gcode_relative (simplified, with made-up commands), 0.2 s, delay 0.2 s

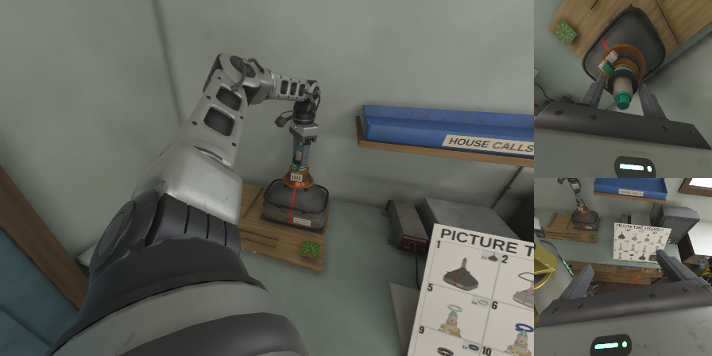R 211 -179 590, 57 61 -55, 81 -52 27, 110. L 433 608 254, 0 1 -100, 16 99 1, 59. Base. Head 66 31. Camera 76 82 546, 35 78 -51, 91 -41 0

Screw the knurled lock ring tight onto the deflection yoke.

T2 G91 G1 X0.0 Y0.0 Z0.0 A0.0 B0.0 C0.2 S8.3
